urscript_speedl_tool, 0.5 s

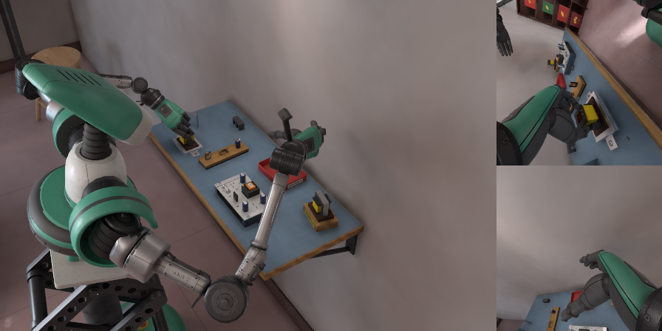R 106 869 1173, -33 39 86, 94 3 35, 96, tips 15 -12 123, 21 106 124, 4 106 125, -13 107 122, -28 104 102. L -233 1149 1539, 46 83 30, -55 0 84, 21, tips 14 -22 124, 14 -72 125, 6 -45 63, -11 -43 56, -22 -41 51. Base. Camera 1205, -1 64 77, 100 1 0

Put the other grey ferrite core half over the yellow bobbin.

speedl(in_tool([0.000, 0.000, 0.000, 0.00, 0.00, 0.00]), a=5) # right
rq_move(0) # right
set_thumb([0.000, 0.000, 0.000]) # right
set_index([0.000, 0.000, 0.000]) # right
set_middle([0.000, 0.000, 0.000]) # right
set_ring([0.000, 0.000, 0.000]) # right
set_little([0.000, 0.000, 0.000]) # right
speedl(in_tool([-0.011, 0.000, -0.016, 0.00, 0.00, 0.00]), a=5) # left
rq_move(184) # left
set_thumb([0.002, 0.009, 0.000]) # left
set_index([0.002, -0.009, 0.000]) # left
set_middle([0.000, 0.002, 0.012]) # left
set_ring([0.000, 0.003, 0.011]) # left
set_little([-0.002, 0.001, 0.007]) # left
set_base([0.000, 0.000, 0.000])
